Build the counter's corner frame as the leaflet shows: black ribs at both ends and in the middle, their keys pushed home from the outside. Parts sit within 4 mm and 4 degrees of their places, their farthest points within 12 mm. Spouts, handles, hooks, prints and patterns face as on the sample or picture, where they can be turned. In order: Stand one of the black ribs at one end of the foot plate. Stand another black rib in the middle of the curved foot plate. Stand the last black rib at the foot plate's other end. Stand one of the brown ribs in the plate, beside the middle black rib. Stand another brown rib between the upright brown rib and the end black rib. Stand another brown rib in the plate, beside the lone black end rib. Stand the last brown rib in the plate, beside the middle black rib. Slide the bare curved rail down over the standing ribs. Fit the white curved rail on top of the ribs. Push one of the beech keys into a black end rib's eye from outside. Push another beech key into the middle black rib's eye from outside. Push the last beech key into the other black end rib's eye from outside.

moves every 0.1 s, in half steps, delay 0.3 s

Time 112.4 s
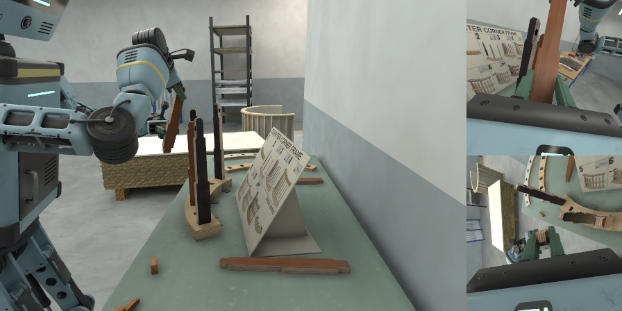C516 R454520502523570568537558428018e433532406 L439552520549501413413494451039e340555594

hold
hold
hold
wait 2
R498498496498502499500 L496500505
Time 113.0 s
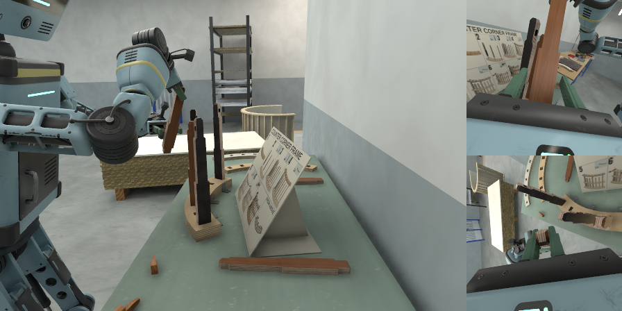C516 R454520502524570568537558427018e433532406 L439552520549500413413494451062e340556593

R496498489492504497500 L492500514
R494498478484506491500e503484500 L485500526503500500500
R492498464476508485500 L476502542
R488502449470510483500 L473506540507500498500
R486506432468512483500e506454465 L479514522516500492500
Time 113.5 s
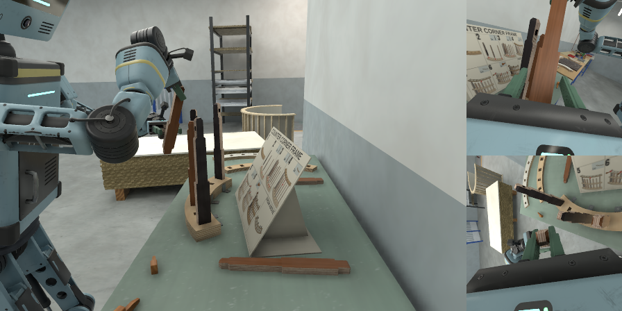C516 R453520500527572564536554424018e433530406 L438552522549501413413495451062e337554594

R490514420468512483500e506442439 L490528490527500488500
R498524413471510486500e500436423 L502540457538502483500
R508538416474510488500e497452428 L511546436546504479538
R521546428476508489500e494468441 L514548428548504479500
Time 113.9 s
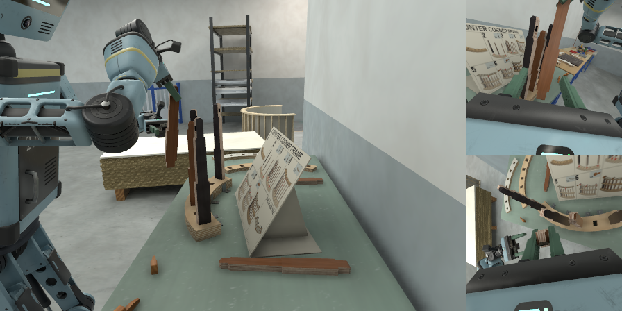C516 R451521487542580544536530412018e435520398 L433554528549507413413503451062e332550597

R532546447479506492500e494478458 L511550428547506480500
R542536467484506495500 L512546431547510480500e566486492
R549532484488504496500 L512548431547512480500e575486486
R554524498 L511550428549514482500e578508473
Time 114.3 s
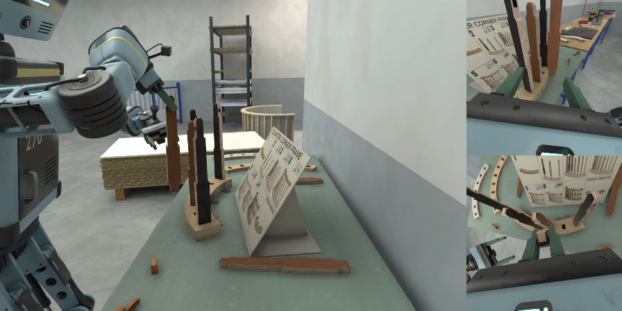C516 R454530470552582524531508405018e434512384 L435565514549529418414531459091e342549596

R551516508498500499500 L512552427550518483500e580528457
R540510510 L514550428552520484500
R528510509 L513548432549520484500
R515512504 L511546436544520488500
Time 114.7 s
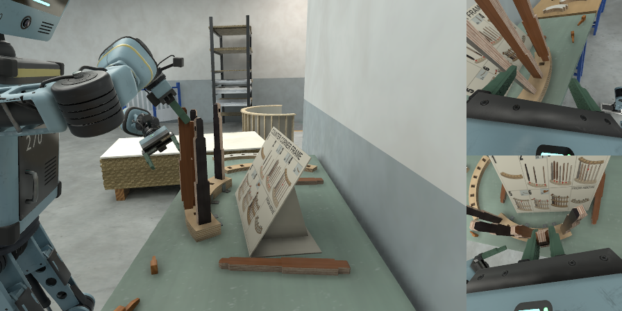C516 R465537468555582517529500404018e434514385 L438576498547550427417554483100e360550590

R506506502 L509538444537518490500
R500502500 L506524462528512493500
L501514478517508498500
L500508493507504498500
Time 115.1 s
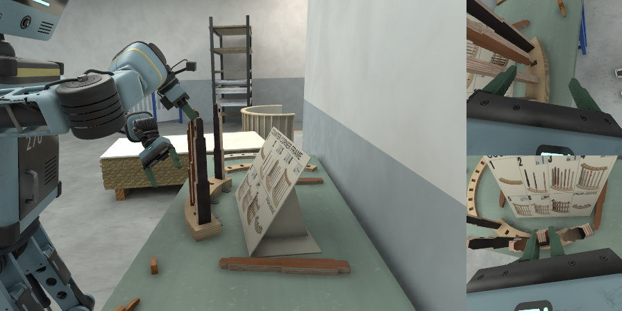C516 R471539469555582517529500404018e434515386 L441585484543567440422562513100e373554580

hold
L500500500
hold
hold
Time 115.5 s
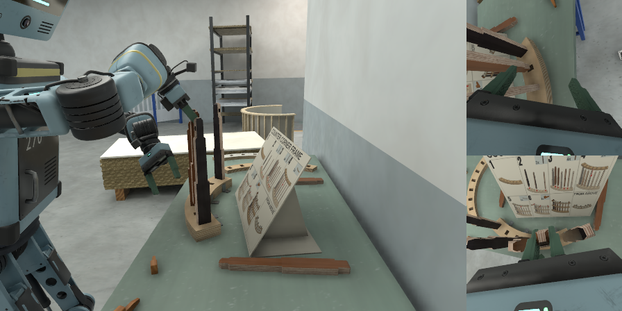C516 R471539469555582517529500404018e434515386 L442589479542574447426561527100e380555574

hold
R497500500
R493502500
R491504498
R493508500
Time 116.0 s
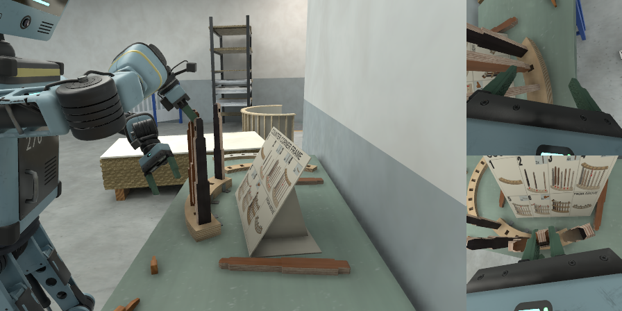C516 R471539469555582517529500404018e434515386 L442589479542574447426562527100e380555574

R497510500
R497512500
R498514499
R500510500
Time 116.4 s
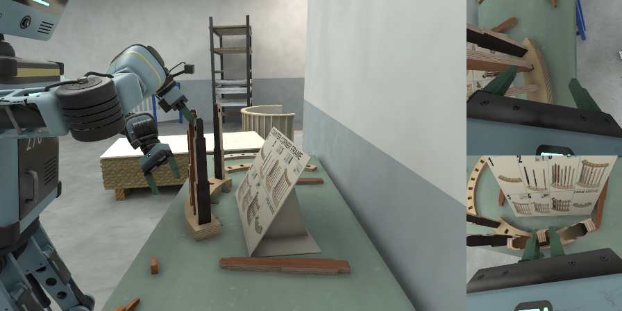C516 R469541469555582517529500404018e434516385 L442589479542574447426562527100e380555574

R500508500500500500500
hold
hold
R503510500
